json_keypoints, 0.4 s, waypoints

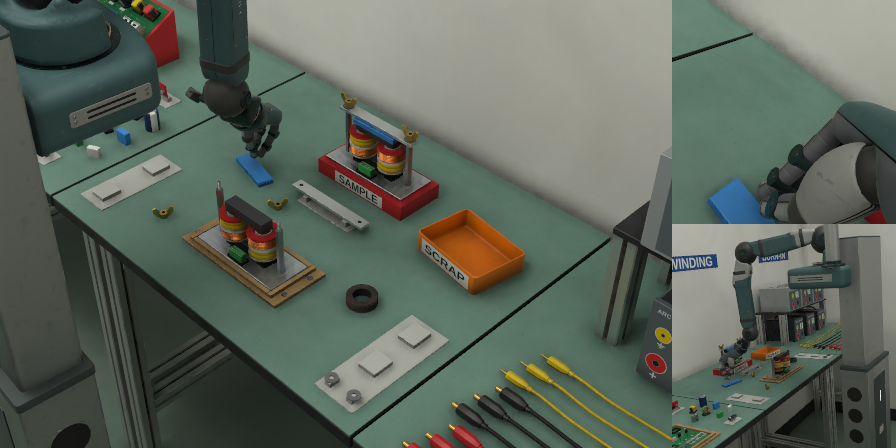R 495 224 38, -2 22 -98, 99 15 1, 0, tips 14 40 124, 23 48 125, 6 49 125. Base. Camera -419 -1095 1136, 50 60 -62, 76 -65 -1
{"arm": {"points": [497.1, 198.3, 155.0, 484.8, 222.8, 37.7, 504.6, 225.8, 38.0], "thumb": [14.4, 39.6, 124.2], "index": [23.0, 47.6, 124.7], "middle": [6.4, 49.4, 124.8]}, "base": [0.0, 0.0, 0.000]}

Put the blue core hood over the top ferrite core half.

{"arm": {"points": [485.7, 174.3, 151.7, 476.4, 216.3, 39.2, 496.4, 215.7, 39.1], "thumb": [14.4, 42.7, 123.4], "index": [23.1, 48.8, 124.8], "middle": [6.2, 47.9, 124.5]}, "base": [-0.1, 0.0, 0.000]}
